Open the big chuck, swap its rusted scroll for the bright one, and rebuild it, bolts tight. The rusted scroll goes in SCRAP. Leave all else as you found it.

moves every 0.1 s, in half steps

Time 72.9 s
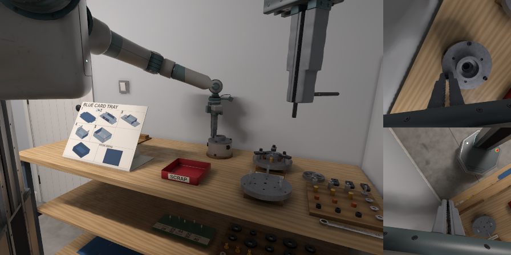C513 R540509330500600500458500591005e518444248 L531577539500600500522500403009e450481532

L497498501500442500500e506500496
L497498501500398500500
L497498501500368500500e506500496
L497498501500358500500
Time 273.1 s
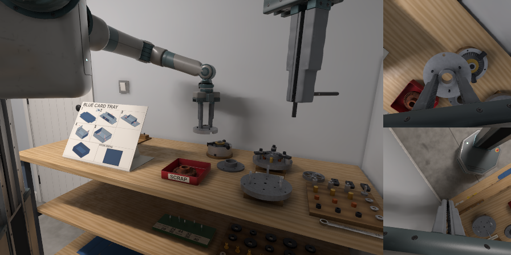C513 R540509330500600499458500591005e518444248 L521559520499600499589501545044e441467538

L610516544501486498500e600522452
L578542532501488498500e578534457
L548554520503490499500e561538463
L522550510e535536475
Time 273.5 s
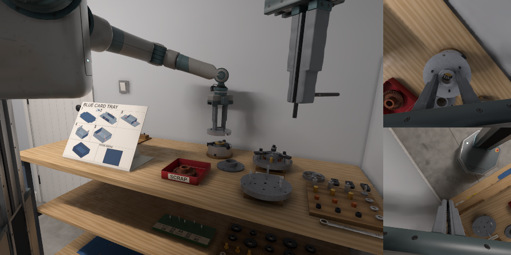C513 R540509330500600499458500591005e518444248 L537565526499600499585501552044e455472531

L507542505503496499500e522530483
L499532502501498498500e515524489
L498522499e510516491
L496512499e509510493
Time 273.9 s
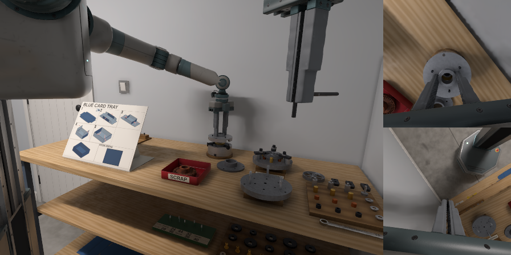C513 R540508330500600499458500591005e518444248 L538572527500600500585500553044e458476529

Le511504494
hold
hold
hold
hold
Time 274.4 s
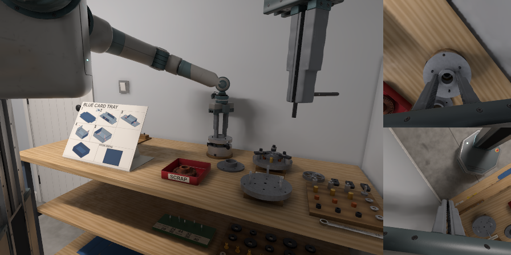C513 R540509330500600499458500591005e518444248 L539574527500600500585500553044e458476528

hold
hold
L496490499
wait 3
L496500499
L496508499500498500500
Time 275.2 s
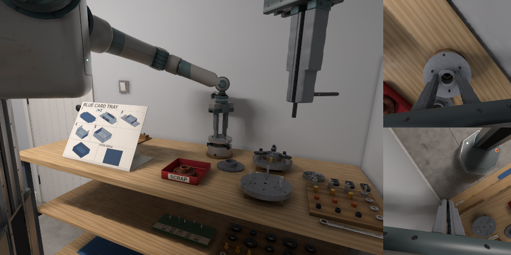C513 R540509330500600499458500591005e518444248 L538574527500600500585500553044e458476529

L497516497
L499516497
L499512497
L498506499
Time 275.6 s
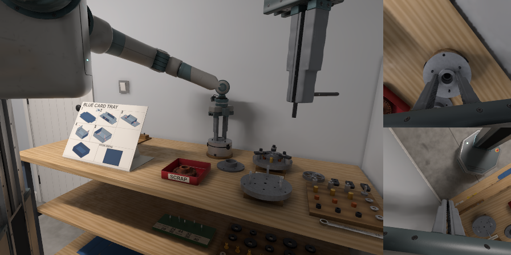C513 R540509330500600499458500591005e518444248 L538578527500600500584500554044e459479528

L496500499
hold
hold
hold
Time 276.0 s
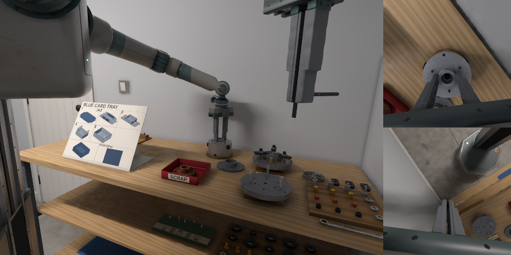C513 R540509330500600499458500591005e518444248 L538579527500600500584500554044e459479527

L496498499500500500522
hold
hold
hold
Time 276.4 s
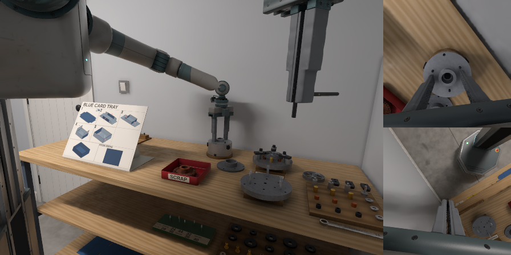C513 R540509330500600500458500591005e518444248 L538578527500600500584500554066e459479527

L497496501
L497480501
L498462495500502500500
L501446481500506500500
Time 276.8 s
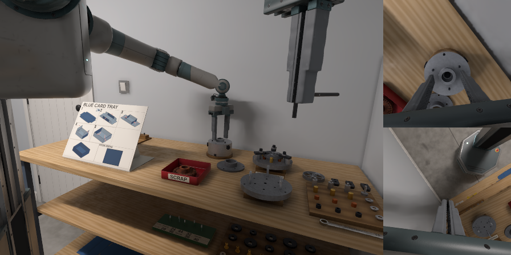C513 R540509330500600499458500591005e518444248 L538576527500600500584500554066e458478528

L506444455500510500500e509470499
L513456415500514500500e523474490
L522474380500518500516e543484476
L525498355500522500500e554500465
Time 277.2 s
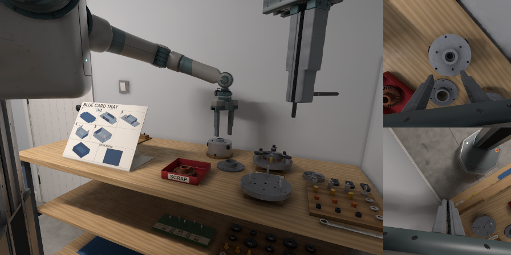C513 R540509330500600499458500591005e518444248 L541569512500600500589500546081e460473527

L527520352500522500500e560518454
L523546361500522500500e563532447
L518564387500520500500e557542447
L510572423498516499500e543548454
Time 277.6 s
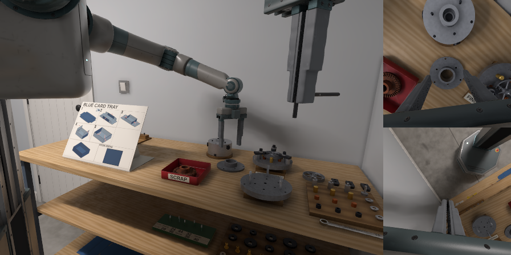C513 R540509330500600500458500591005e518444248 L546576490500600501594500535082e470477520

L504570456498512499500e528546466
L501560481
L498546495
L498526499
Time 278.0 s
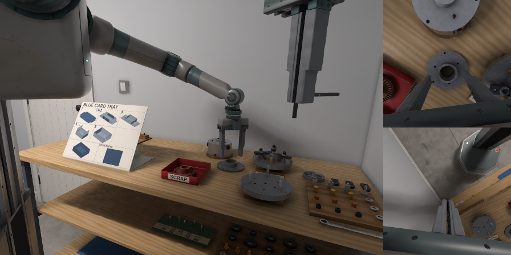C513 R540509330500600500458500591005e518444248 L546587486500600500595500531082e474483515

hold
hold
L497498501500502500500
hold
hold
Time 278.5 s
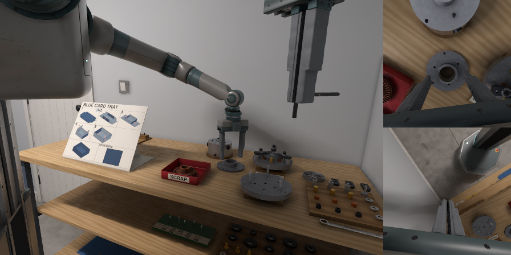C513 R540509330500600500458500591005e518444248 L546587486500600500595500530082e474485515

L497510501
L497522501
L497532501
L497534501
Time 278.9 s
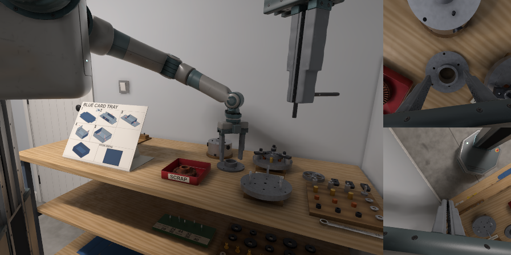C513 R540509330500600500458500591005e518444248 L546591486500600500595500530082e474487514

L498528499
L498520499
L498512499
hold
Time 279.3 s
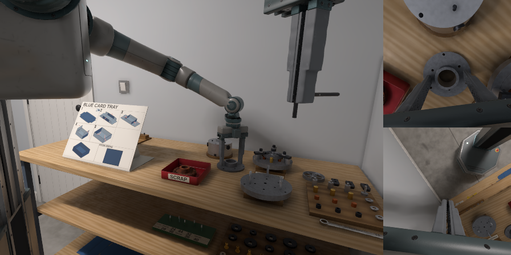C513 R540509330500600500458500591005e518444248 L546595486500600500595500530082e474489513

hold
hold
L496498500500500500460
L496498500500500500460
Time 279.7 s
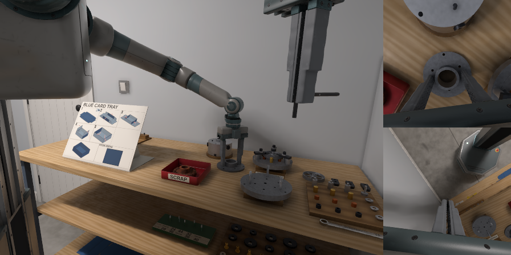C513 R540509330500600500458500591005e518444248 L546595486500600500595500530070e474490512

L497498501500500500460
L497498501500500500490
L497498501500500500490
L497498501500500500490
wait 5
L497490501
L497480501
L497466501500498500500
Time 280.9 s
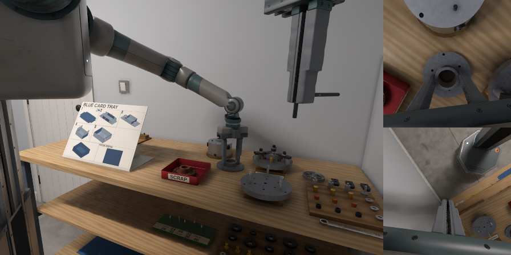C513 R540509330500600500458500591005e518444248 L546595486499600500595501530058e474489513

L497448501501496498500
L492430503501494498500e495460518
L486408510500492500500e487446527
L474384524500490500500e474430541
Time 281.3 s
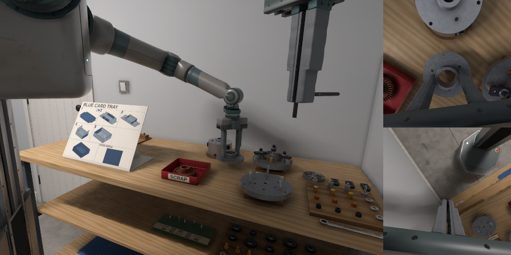C513 R540509330500600500458500591005e518444248 L545583487500600500594500533058e472483516

L463370540498486499500e459428551
L452366563500484500500e441424559
L447376587500484500500e430432559
L452402614500484500500e428448554
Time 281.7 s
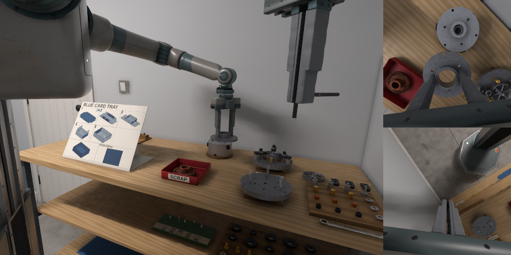C513 R540509330500600500458500591005e518444248 L539565496500600500591500541058e463471526

L466432633500484500500e435468541
L488474639500484500500e466492521
L507508627500486500500e492512503
L515540596500488500500e514530490
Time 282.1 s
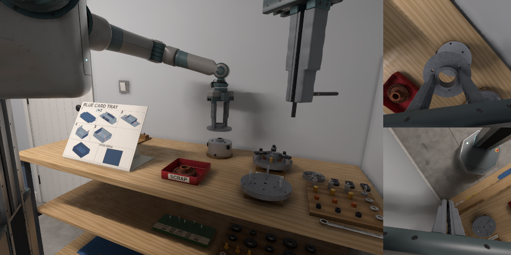C513 R540509330500600499458500591005e518444248 L536559520500600499587501549058e454468532

L516552564500490500500e521536484
L511552532e526534482
L506544513503496499500e521528484
L501532503e518522487
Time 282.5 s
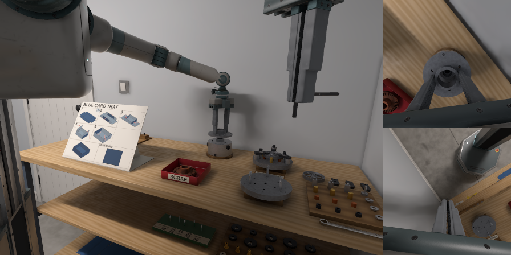C513 R540509330500600499458500591005e518444248 L539569527500600500585501553058e457473529

L498524499e510518491
L496512499e509512493
Le511506494
hold
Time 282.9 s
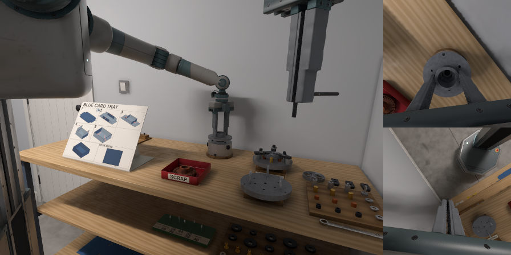C513 R540508330500600499458500591005e518444248 L538572527500600500585500553058e458475529

hold
hold
L499494497500498500500
L499496497
L499498497
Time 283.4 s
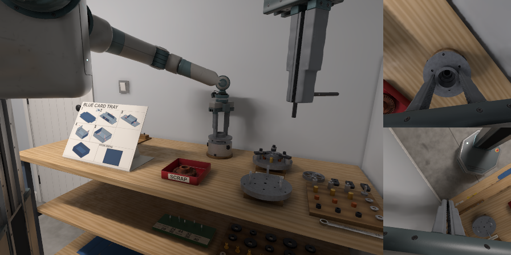C513 R540509330500600499458500591005e518444248 L539572527500600500584500554058e458475529

L496500499
L496500499
L496500499
hold
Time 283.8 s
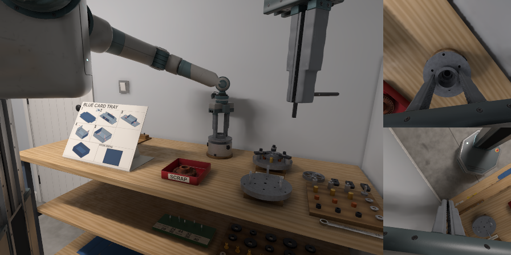C513 R540509330500600499458500591005e518444248 L539574527500600500584500554058e458476528

hold
hold
L498500499
L498508499
L498512499
